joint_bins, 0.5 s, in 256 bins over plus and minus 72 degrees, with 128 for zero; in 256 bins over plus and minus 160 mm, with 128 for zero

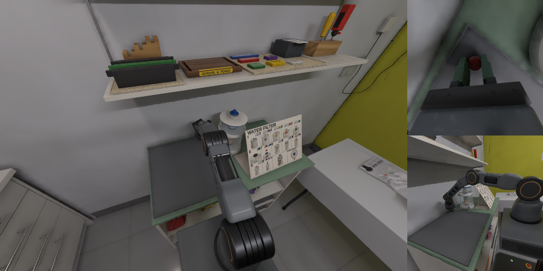R joints 6 70 52 -21 42 52, 720 -112 29, 28 -27 -92, -69 -72 1, 25. Torso joints 511. Base. Camera 19 139 744, 69 -25 -68, -33 -94 0

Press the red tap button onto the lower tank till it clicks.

130 93 180 120 112 137 43 128 128 128 128
